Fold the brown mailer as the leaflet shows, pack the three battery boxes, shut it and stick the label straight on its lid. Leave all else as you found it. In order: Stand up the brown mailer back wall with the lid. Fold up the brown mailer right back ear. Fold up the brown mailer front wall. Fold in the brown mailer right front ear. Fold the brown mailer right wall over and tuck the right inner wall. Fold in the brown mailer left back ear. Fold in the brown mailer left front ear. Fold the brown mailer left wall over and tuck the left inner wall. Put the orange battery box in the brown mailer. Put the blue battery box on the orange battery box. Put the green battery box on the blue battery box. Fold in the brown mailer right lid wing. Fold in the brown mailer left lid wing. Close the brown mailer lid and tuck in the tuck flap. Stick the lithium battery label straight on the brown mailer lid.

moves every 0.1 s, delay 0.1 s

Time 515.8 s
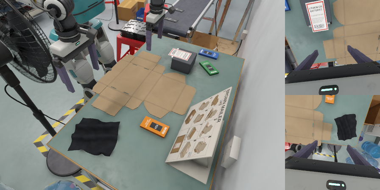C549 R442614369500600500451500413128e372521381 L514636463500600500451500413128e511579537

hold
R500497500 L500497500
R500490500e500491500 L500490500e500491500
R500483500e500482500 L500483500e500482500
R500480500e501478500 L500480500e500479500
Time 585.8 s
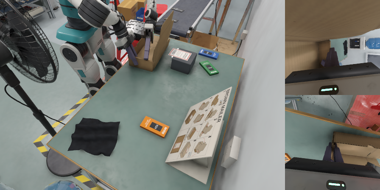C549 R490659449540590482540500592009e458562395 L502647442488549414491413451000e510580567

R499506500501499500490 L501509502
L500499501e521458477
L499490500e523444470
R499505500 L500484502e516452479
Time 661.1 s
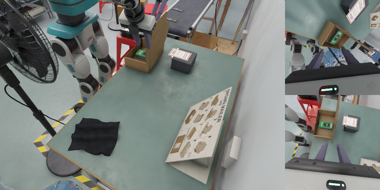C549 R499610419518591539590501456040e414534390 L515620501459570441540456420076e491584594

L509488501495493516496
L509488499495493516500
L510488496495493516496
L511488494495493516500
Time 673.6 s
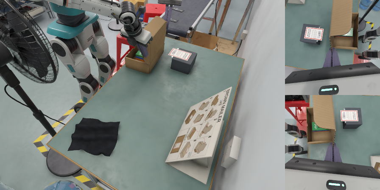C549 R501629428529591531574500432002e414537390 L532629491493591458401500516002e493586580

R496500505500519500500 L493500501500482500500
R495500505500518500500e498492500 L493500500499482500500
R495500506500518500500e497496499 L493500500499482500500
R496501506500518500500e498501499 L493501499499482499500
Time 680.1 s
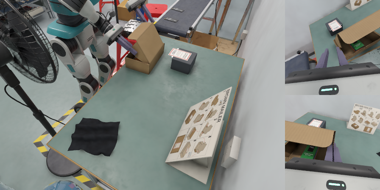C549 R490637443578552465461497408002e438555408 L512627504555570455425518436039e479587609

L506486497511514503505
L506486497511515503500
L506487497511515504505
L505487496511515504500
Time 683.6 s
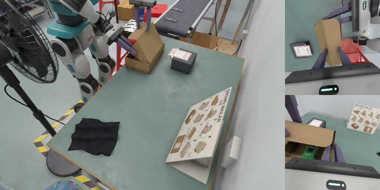C549 R489637444578552465461497408016e437556408 L499620473503600498410504544048e501565549

R471505512e481533491
R472504508500500500500e477532491
R476499487e462517475
R482493467e449499463 L500501500
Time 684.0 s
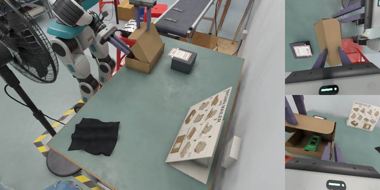C549 R477639447577553465461497408016e426568402 L499620474503600498410504544048e501565549

R490494472e462493473 L498505501499499498500
R497497490 L496509502498499497500
L495511503498500497500
L496512502498500496500
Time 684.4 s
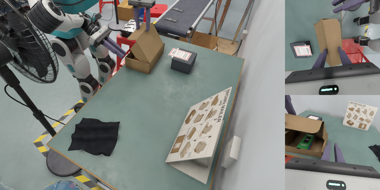C549 R473637438577553465461497408016e416566395 L498622474507600496410508543048e501567551

L497512501498500495500
L498512501497500494503
L499512501497500493500
L499512501496500492500
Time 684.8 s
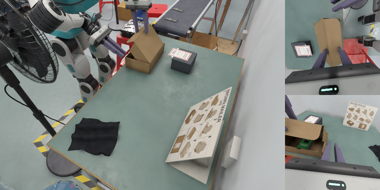C549 R474637438577553465461497408016e416566395 L497626475515599492411517543049e500569553

L500513500495500490497
L501516499494500488495
L501515499495500489500
L500512500496500492500
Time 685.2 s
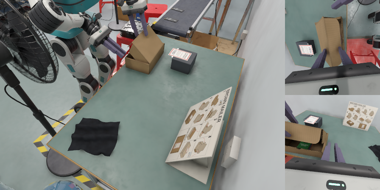C549 R473637438577553465461497408016e416566395 L497631475531594485415534541052e499573556

L500511500497500494492
L500511500497500495500
L500512501497500496500
L500512501498500496503
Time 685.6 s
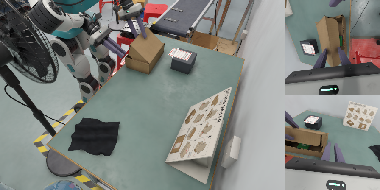C549 R473637438577553465461497408016e416566395 L496635475540590481419544539045e498576557

L500512501498499496500
L499512501498499496507
L499513501499500497500
L499515501500500499511
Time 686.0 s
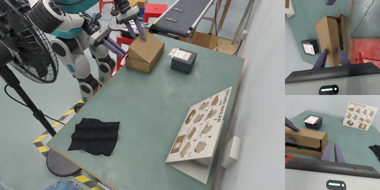C549 R473637438577553465461497408016e416566395 L495640475546586478422551537051e497579558

L499510501503500505500
L497504502506500512504
L496500502507500515500
L494500503507500515531e504492497
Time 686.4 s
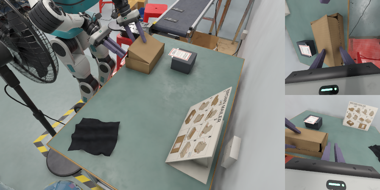C549 R474637438577553465461497408016e416566395 L494642476536591483418540540061e497578557

L488504506506500512500
L486506506503500508511
L488510505502500505500
L492514504502500503500
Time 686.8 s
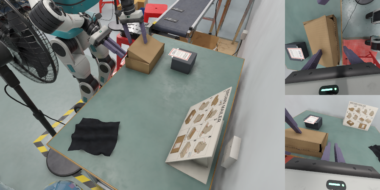C549 R474637438577553465461497408016e416567395 L490644478522597489413525542094e497578557

L494516503502500503500
L495516502
L497514501
L498512501
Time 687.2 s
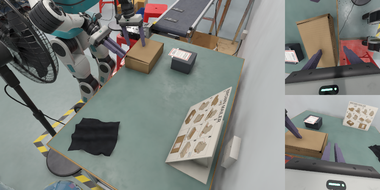C549 R474637438577553465461497408016e416567395 L488650479520598490412522542093e496581557

L499508501
L499502501
L499493501
L499482501
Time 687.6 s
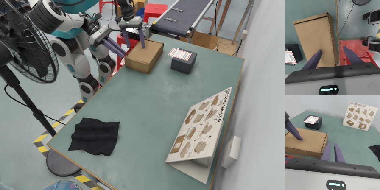C549 R474637438577553465461497408016e416567395 L488652479520598490412522542093e496581557

L501474499
L500475500
L500484500
L500495500
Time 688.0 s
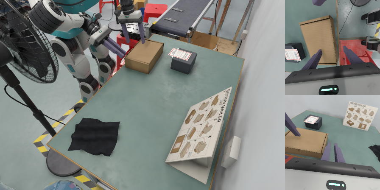C549 R474637438577553465461497408016e416567395 L488642479519598490412521542093e498578557

hold
hold
hold
hold
Re505496501
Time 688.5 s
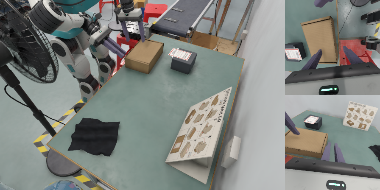C549 R474637438577553465461497408016e416567395 L488641479519598491412521542093e498577557

Re515489504
Re523484508
Re526482511
Re521485510
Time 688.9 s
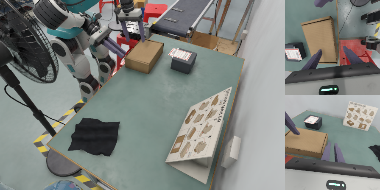C549 R474637438578553465461497408016e425561398 L488641479519598491412521542093e498577557

hold
hold
hold
R501504493495499505503e498498498 L510499498495504497500
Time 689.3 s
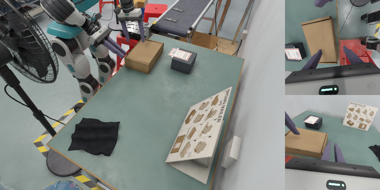C549 R474637438578553465461497408016e427559400 L488641479519598491412521542093e498577557

R501508486489498510506e497498497 L519497496489508493500
R501509484487497513500e495498496 L522497496486510491500
R501509484488497514509e493499495 L521497496486510491500
R500509484489497514500e494499496 L522496496486510491500
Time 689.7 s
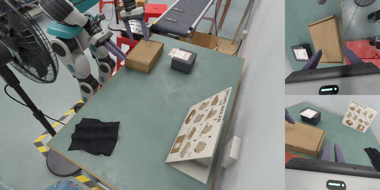C549 R474640432571558459466477409020e425558398 L495640477527592473420537547093e499577569

R500509485489496514503e495500497 L522496496486509491500
R499507486490496515500e494499496 L521496496486509491500
R498507486491496515503e494499496 L520496495486510491500
R498507487492496515500e495500497 L521496495486510492500
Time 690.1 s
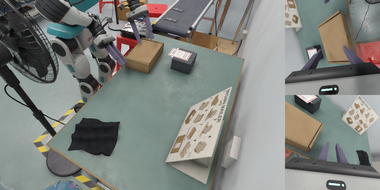C549 R474644426560565453478457413031e423558396 L505639476534580451434557548093e498577583

R498507487492495516504e495500497 L521496496486509492495
R498507488493495516500e495499496 L521495496486509491500
R498506490495494516504e495499497 L520495496485510491491
R497505491496494517500e495499497 L520496497485510491500
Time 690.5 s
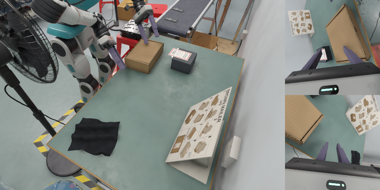C549 R473647420547572449496444417039e421557395 L514637474535563431449575543091e494578595

R497504492497494517504e496498497 L519496497486509491495
R497504494499493516500e499493498 L519497497486509491500
R498503496500492516504e503490500 L519497497486510491493
R499502498501491516500 L518497498486510491500
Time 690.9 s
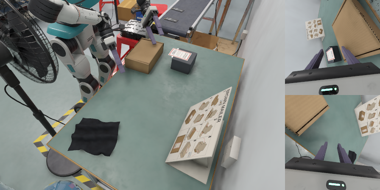C549 R472649417533580450519443420047e420555394 L522635473531543415466588532072e489583600

R500501500502491516504 L518497497486510491493
R501500502504490515500 L518498498486509491500
R502499504506490514504 L518498498486509491492
R503497506507489512500 L517498499486509491500
